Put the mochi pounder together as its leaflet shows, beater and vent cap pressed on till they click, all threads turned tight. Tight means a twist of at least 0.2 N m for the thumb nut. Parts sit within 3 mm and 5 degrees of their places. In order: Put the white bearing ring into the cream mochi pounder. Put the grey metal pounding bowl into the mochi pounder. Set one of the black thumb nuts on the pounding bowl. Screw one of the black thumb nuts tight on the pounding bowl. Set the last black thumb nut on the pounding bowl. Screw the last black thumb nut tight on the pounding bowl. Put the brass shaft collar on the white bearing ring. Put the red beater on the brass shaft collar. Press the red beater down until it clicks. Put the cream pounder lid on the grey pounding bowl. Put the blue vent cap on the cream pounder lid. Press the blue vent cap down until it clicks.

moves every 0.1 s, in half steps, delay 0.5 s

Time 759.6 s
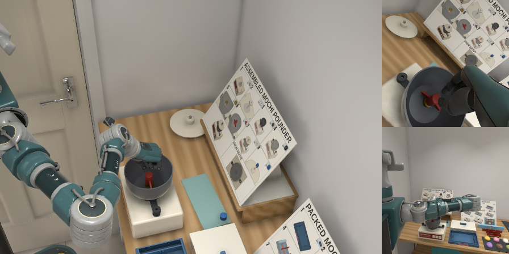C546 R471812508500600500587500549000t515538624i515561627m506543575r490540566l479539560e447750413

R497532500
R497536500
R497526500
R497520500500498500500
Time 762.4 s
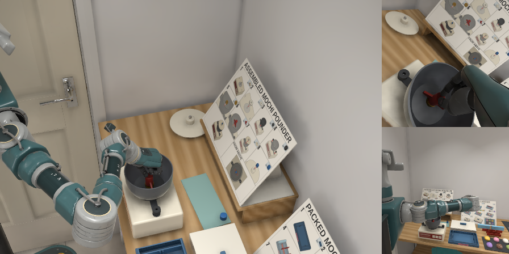C546 R472819508501600500588499548000t515538624i516555626m506543575r490540566l479539560e448752415

R494456501
R494472501
hold
R499498502
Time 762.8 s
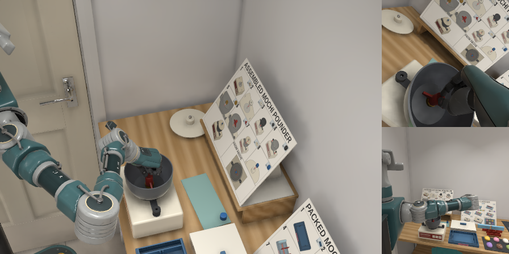C546 R472819508500600500590500543000t515538625i516556625m506543575r490540566l479539560e449751416

hold
R497502500
R497518500
R497536500
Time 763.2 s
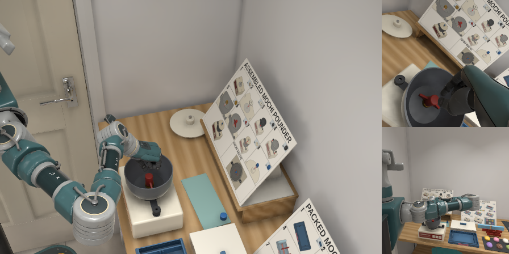C546 R471812508500600500590500543000t515538624i516556625m506543575r490540566l479539560e448750415

R499540502
R496532502500502500500
R497520500500510500500
R497512500500518500500
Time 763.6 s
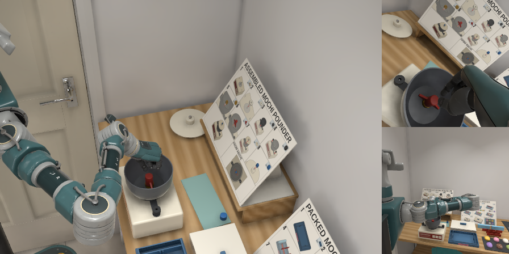C546 R472812508500600500590500543000t515538624i516556625m506543575r490540566l479539560e448750415

R496508499498514499500
R496506499
R496492499499502502500
R496474499i499501501
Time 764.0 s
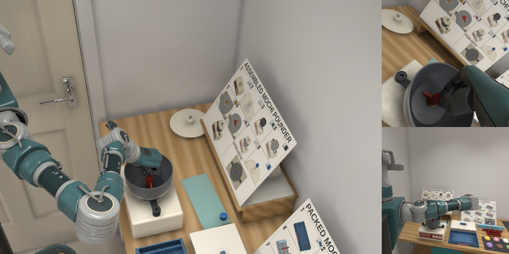C546 R472820508500600500591500542000t515538625i516556625m506543575r490540566l479539560e450751416

R497458500
R496456502e490486487
R496472502e493488489
R496488502
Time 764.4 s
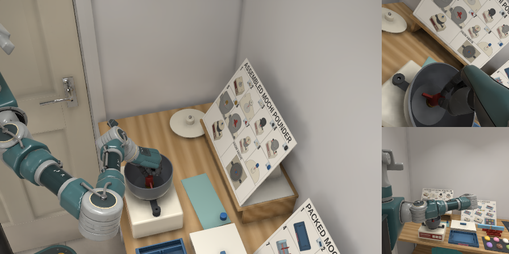C546 R472820508501600500594499535000t514538624i516556625m506543575r490540566l479539560e451751418

hold
hold
Rt500498500i500501500
Rt500492500i499507499
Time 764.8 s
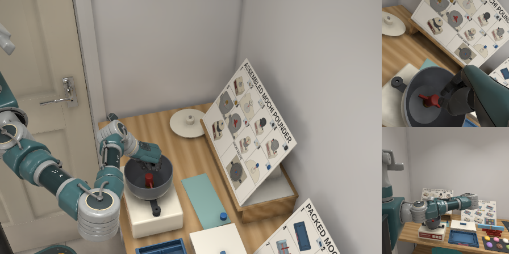C546 R472812508500600500594500534000t515538624i516557626m506543575r490540566l479539560e450749417

Rt500487500i499512499
Rt500485500i499515500
hold
hold
hold
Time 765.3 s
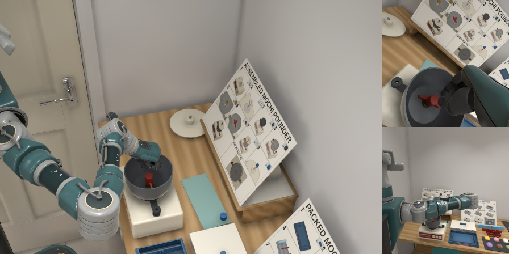C546 R472812508500600500594500534000t515537624i516557626m506543575r490540566l479539560e450748417

hold
hold
hold
R497502500
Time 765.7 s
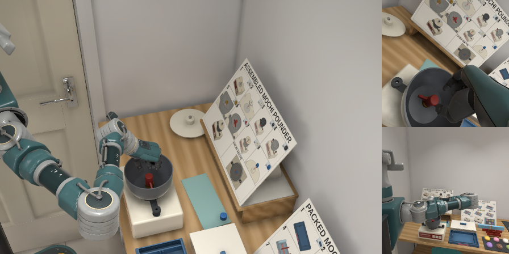C546 R472812508500600500594500534020t515522625i515571626m506544575r490540566l479539560e450748417

R497516500
R497532500
R497540500
R497540500
R496536502
R496530502
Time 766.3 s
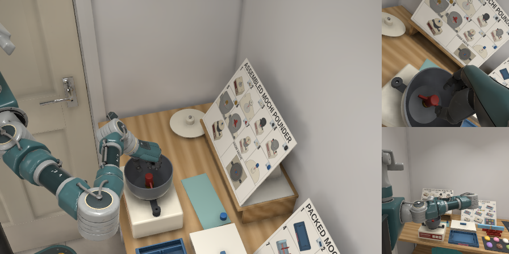C546 R472812508500600500594500534023t515520624i515573626m506544575r490540566l479539560e450748417

R496516502
hold
hold
hold
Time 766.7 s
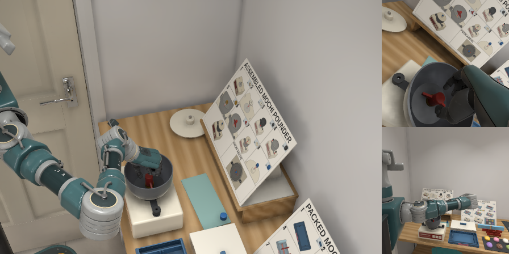C546 R472820508500600500594500534023t515520624i515573626m506544575r490540566l479539560e452750419

hold
hold
R500498500
hold
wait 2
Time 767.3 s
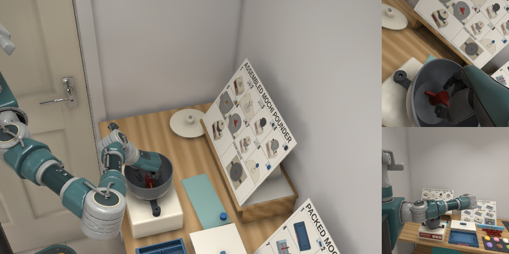C546 R472824508500600500594500534023t515520624i515573626m506544575r490540566l479539560e452751420

Rt500507500i500493500
Rt501512500i501487500
Rt500505500i500494500
Rt501512497i501488496m500500498r500500499l500500499
Rt502525491i504476490m500500497r500500497l500500497
Rt504537483i507465482m500500497
Rt504537483i507465482m500500497r500500497l501501497
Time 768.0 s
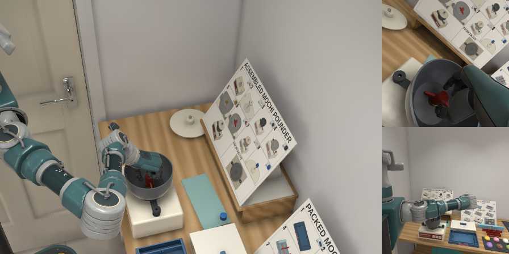C546 R472823508500600500594500534021t515522625i515571626m506543575r490540566l479539560e452751419

Rm500500497r500500497
Ri507465482m500500497l501501498
Rm500500497r500500497l500500498
Rm500500497l500500498
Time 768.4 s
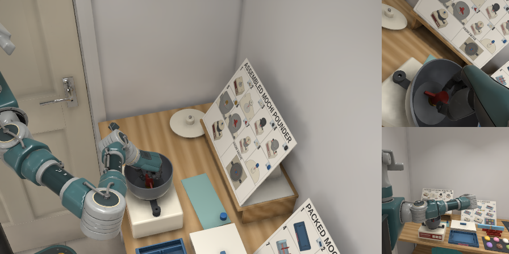C546 R472823508500600500594500534009t515529624i515563625m506544573r490540565l479539558e452751419

Rm500500497r500501497l500500498
R497498500500504500500
R497498500500510500500t504535484i507466483m500500497r500501498l500501498
R497498500500516497500
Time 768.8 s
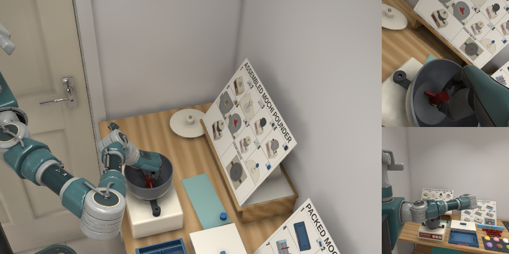C546 R472823508500600500594500535008t515530624i515563625m506544569r490540561l479540555e452751419

R497498500500518497500
R497498500500514500500t505534484m500501499r499501499l500501499
R499498502500508500500
Rt506534485i506467484r500501499
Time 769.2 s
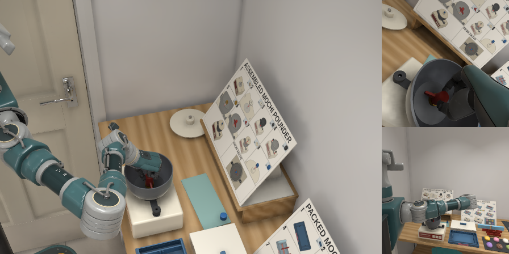C546 R472823508500600500594500534008t515530624i515563625m506544566r490541558l479540553e452751420

hold
hold
R497498500500506500500
R497498500500512500500
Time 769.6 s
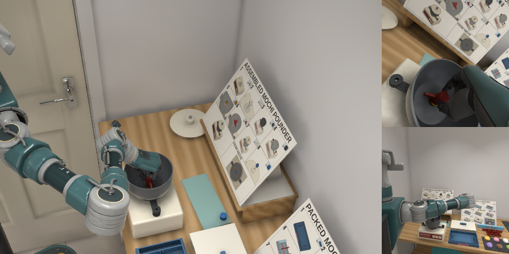C546 R472823508500600500597500523008t513530624i515563625m506544563r490541557l478542551e455751422

R497498500500516500500e510490516
R496498502498516499500t508535484i505467483r499501500
R496498502498510499500
R497498500
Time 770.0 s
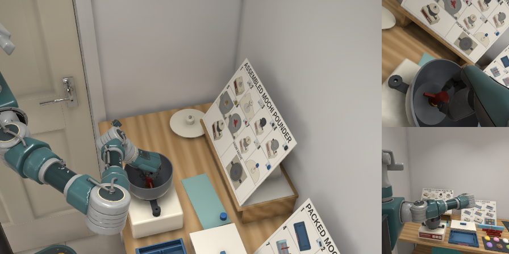C546 R472823508500600500598500522009t513530624i517563625m506545563r490542556l478542551e455751423

hold
hold
Rt507527490i504475490
Rt502509498i501491498
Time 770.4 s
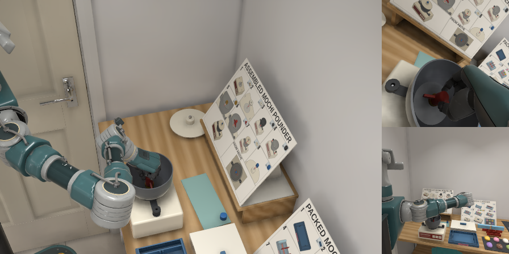C546 R472824508500600500599500511008t512530624i516563625m506545563r490543556l478542551e457750426

Rt500499500i500501500
Rt500499500
Rt500499500i500501500
Rt500499500i500502500
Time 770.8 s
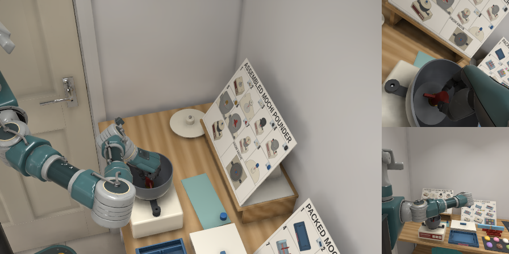C546 R472823508500600500599500511009t513530624i516563625m506545563r489543556l478542551e458750427

Rt501494500i500506500m500500502r500499501l500499501
Rt502488500i499511500m500499506r500500503l501497503
Rt502491500i499508500m500498507r500499504l500499504
Rt501496500m500499507r500498507l501498504
Rm500500505l501499505
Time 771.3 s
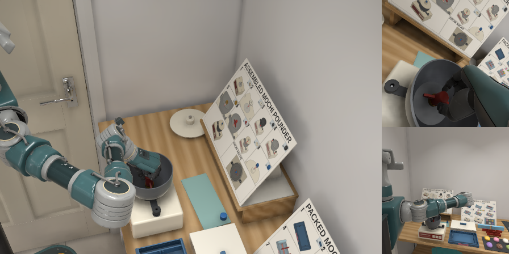C546 R472823508500600500599500511013t513527624i516565625m506545563r489543556l478542551e458750427

Rm500501504r500499505
R496494505r500500502l500500503
R495472516503504500500t501501500r500500502
R493446533506508502500
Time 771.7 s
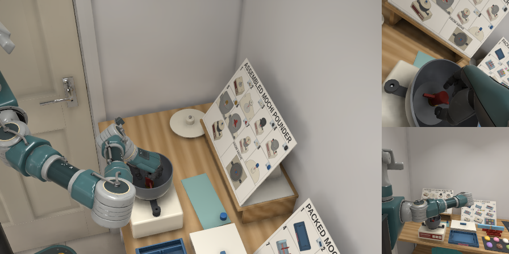C546 R472823508500600500599500511027t514517624i515575625m506543569r490542560l478540554e458750427

R497428554510512500500
R500426570513514500500
R510446586515514497500e531472569
R521476597519514495500e533484576
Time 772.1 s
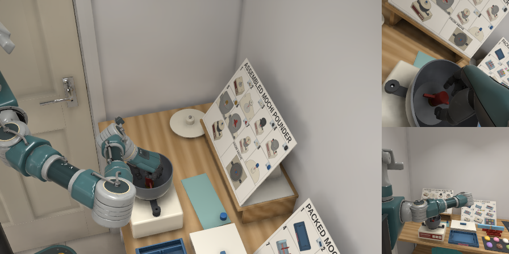C546 R472823508500600500599500511027t514518624i515575625m506544574r490540565l478539559e458750427

R527508600522512495500e529504581
R528530598522510495500e526518578
R527542597521510496500
R525546596521510496500
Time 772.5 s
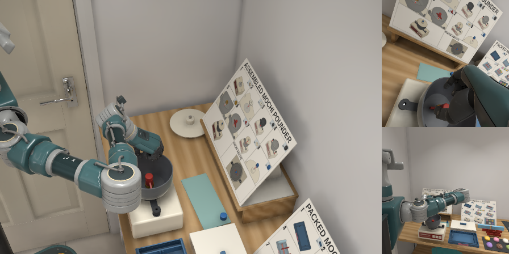C546 R472809520500600508600500502026t515518624i515575625m506544574r490540566l478539559e462745434

R525548596519510495500
R526550594519510495500e509542577
R528548595521508496500
R529548594521508496500
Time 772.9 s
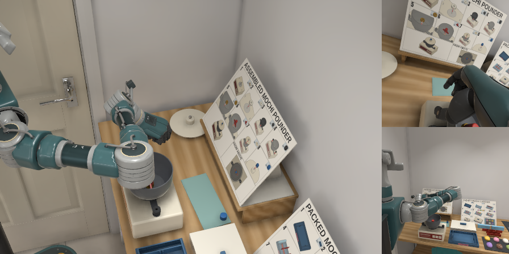C546 R478811541504597522600498493026t515518624i515575625m506544574r490540566l478539559e469745452

R529546594519510495500e494544577
R529548594519510495500e488548578
R532548593519508495500e482552579
R533552592519508495500e477554572
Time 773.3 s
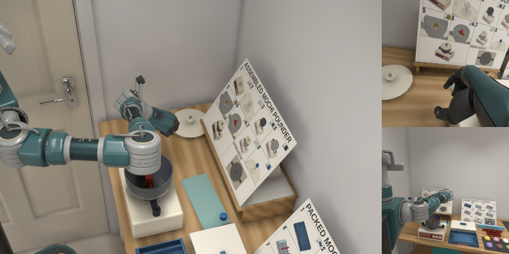C546 R484821562507593535599498485026t515518624i515575625m506544574r490540566l478539559e472752469

R535550590521510494500e470554581
R533550589519510495500e463554580
R531546579518508497500e460548574
R525538564517506495500
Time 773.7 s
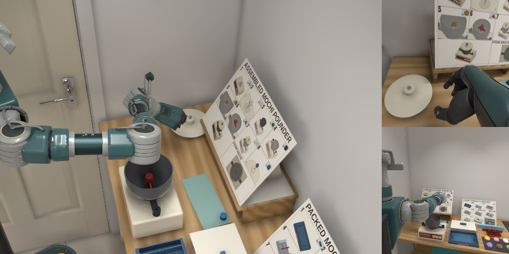C546 R491830582512588547598498479026t515518624i515575625m506544574r490540566l478539559e471761485

R515522535
R504508511
hold
hold
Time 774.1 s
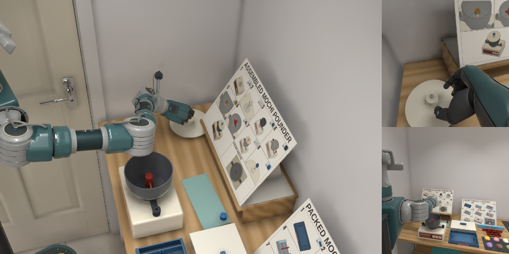C546 R498839599516581556596499473026t515518624i515575625m506544574r490540566l478539559e465772502

hold
hold
hold
R497500500
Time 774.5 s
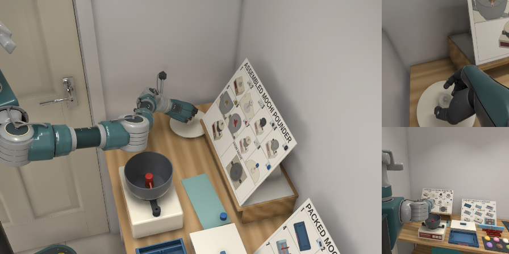C546 R502844609519577561595500470026t515518624i515575625m506544574r490540566l478539559e460778510

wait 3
R503524500t500497500i500503500
R510546498
R507554498
R504542498e478540508
R498526499e483530505
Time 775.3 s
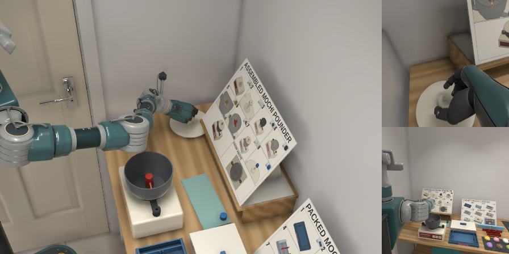C546 R502845608519577561595500470026t515518624i515575625m506544574r490540566l478539559e460778510

Re490516502
hold
hold
hold
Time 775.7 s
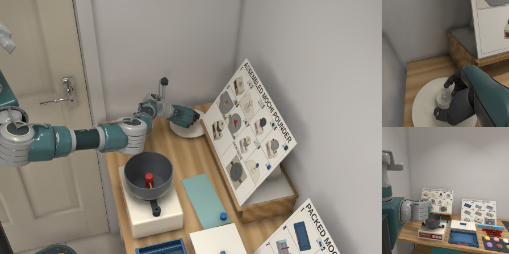C546 R504852608519577561595500470030t515516624i515578625m506544574r490540566l478539559e457783512

hold
hold
hold
hold
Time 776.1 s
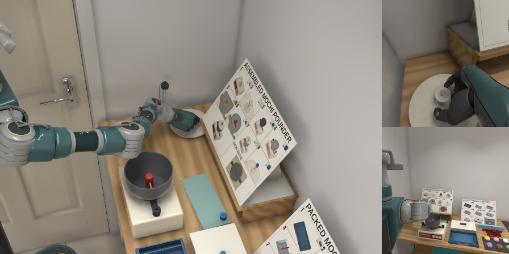C546 R504856608519577561595500470030t515516624i515578625m506544574r490540566l478539559e455787512

Rt500506500i500494500
Rt500512500i500489500
Rt500512500i500488500
Rt500502499i500497499l501500500
Rt501513496i502487496m500500498r500500498l501500499
R497498500t503527490i504473490m500500497r500500497l501500497
Rt504536486i505466486m500500497
Rt504534487m500500497r500500497l501501497
Rt504536485i505464484m500500497r500500497
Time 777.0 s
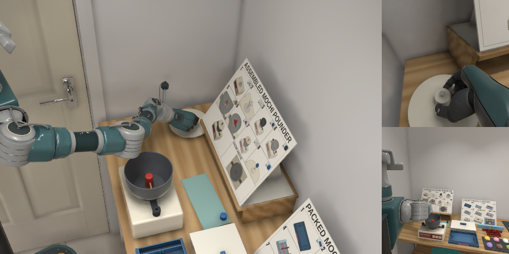C546 R504856608519577561595500470019t515524625i515570626m506544574r490540566l478539559e455787512

Rm500500497l501501498
Ri504464484m500500497r500500497l500500498
hold
Rt505536485m500500497r500501497l500500498
R493482502500498500500
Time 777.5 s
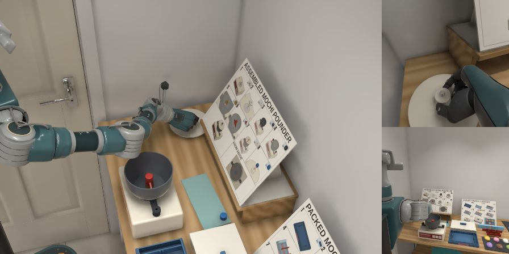C546 R504856608519577561595500470016t515526624i517569625m507544571r490540563l479539556e455787512

R488456505500494500500m500500497r500501498l500501498
R480430509500484500500
R468414510500472500500e538448466
R463408504500464500500m500501499r500501499l500501499e542438455
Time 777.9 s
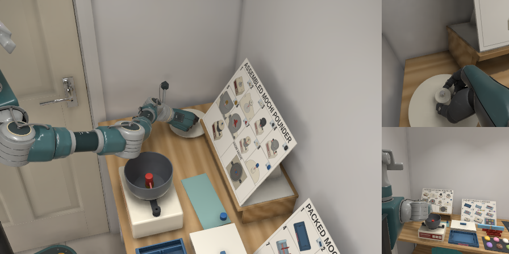C546 R504856608519577561595500470016t515526624i516569625m507544567r490540560l479540554e455787512

R462410490500462500500e541438443
R466414469499462502500e538444428
R472414449500462503500r499501499e537438411
R478418433500464503500e531436396
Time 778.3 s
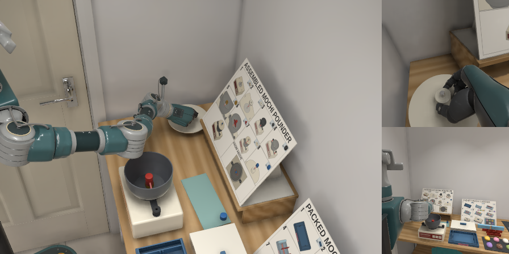C546 R502848609516577562597500475016t515526624i515569625m507544563r490541557l478541551e458783508

R481424420500468500500e522438391
R484430412500472500500e512440391
R485434408499474502500
R488440405499476502500
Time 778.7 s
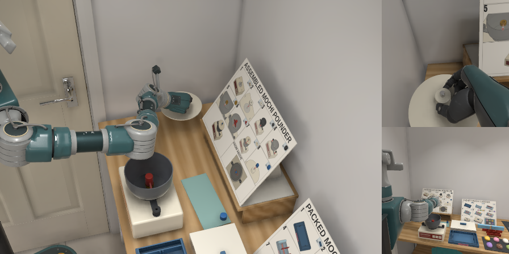C546 R494830607500577564600500500016t515526624i515569625m507545563r490542556l478542551e467770496

R486446401500478503500
R484452399500480503500e476458390
R481458397499480502500e468458397
R477466396500480500500e460468397
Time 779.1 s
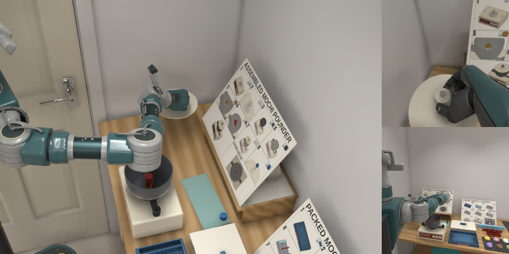C546 R490814591486577563597499523016t515526624i515569625m507545563r489543556l478542550e472758474

R474474393499482502500
R471482391500482503500
R468490391500482503500
R468500391502482501500
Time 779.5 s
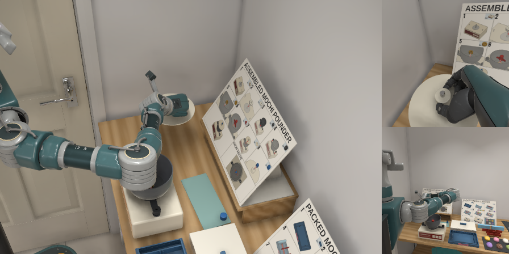C546 R487802570476577560593500537016t515526624i515569625m507545563r489543556l478542550e469748452

R467504392500482500500
R465510394499480502500
R464514396499480502500
R468520404502482501500
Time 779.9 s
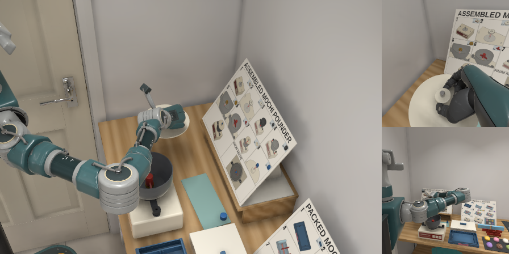C546 R483797548469577556587500549016t515526624i515569625m507545563r489543556l478542550e459744430

R472528418502484501500
R480526442500488503500
R489514473499494502500
hold
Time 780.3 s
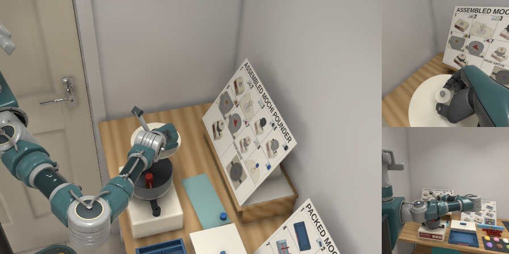C546 R476797526463577552581500559016t515526624i515569625m507545563r489543556l478542550e443751410

hold
hold
R507510498
R512520495
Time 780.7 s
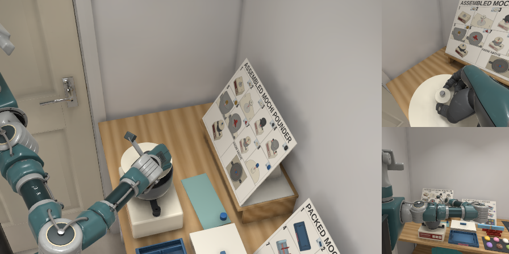C546 R471802508457576548574500567016t515526624i515569625m507545563r489543556l478542550e430756400

R510528498
R502526501t506536485
R496516502
hold
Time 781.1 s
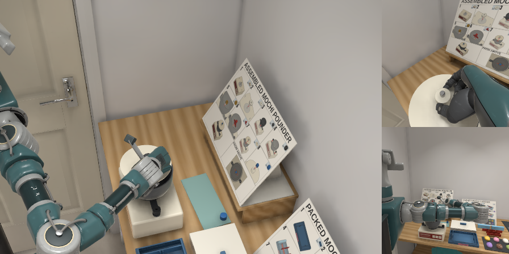C546 R471803508456577547574500568016t515526624i515569625m507545563r489543556l478542550e429757400

hold
Rt504528490i504472490
Rt501510498i501490498
Rt500499500i499500500
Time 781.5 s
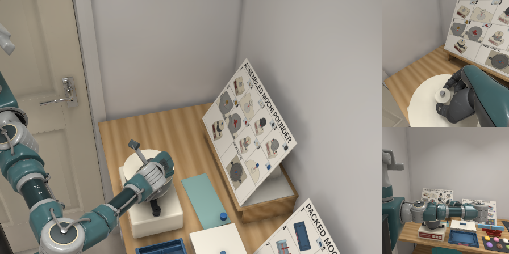C546 R473808507456576547574500568016t515526624i515569625m507545563r489543556l478542550e431756401

Ri499501500
Rt500499500i500501500
Rt500498500i500502500
Rt500493500i500505500m500499502r500499501l500499501
Rt500492500i500508500m500499506r501497503l501497503
Rt500495500i500506500r500498506l500499504
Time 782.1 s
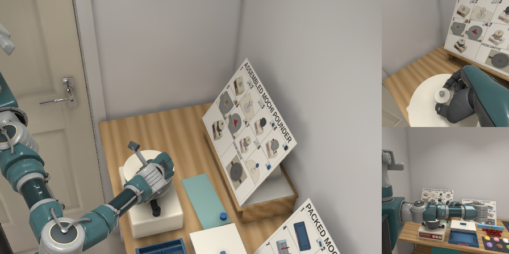C546 R473809507457576548574500567018t516524624i516570625m507545563r489543556l478542550e431756401

Ri500501500m500500506l501499503
R500496500500498497500m500500506r500500503l501500505
R514490493496494492500r500500502
R530482486491488485500r500500502l500500504
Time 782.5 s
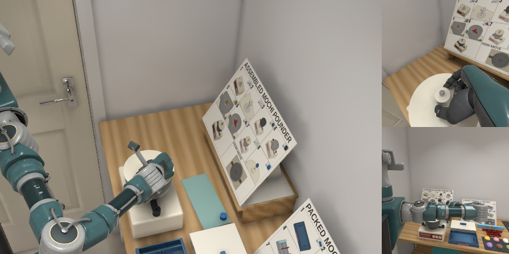C546 R473809507456576547574500567025t516519624i515575625m507544564r490542556l478541551e431756401

R544476481486484479500m500500501r500500502l500500502
R549476481485482475500r500500502
R550482486483480473500r500500502
R549490494484480472500
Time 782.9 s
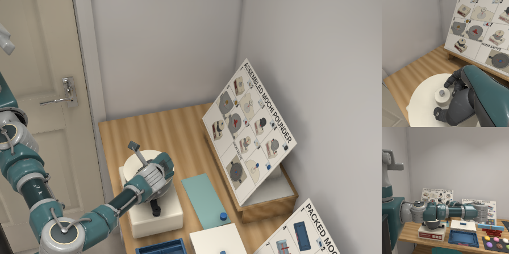C546 R473809507457577547573500568030t515516624i515578625m507544572r490540562l479539557e431756401

R547498500484480472500
R544506500484480472500
R542512499484480472500
R542518499486480470500e525486520
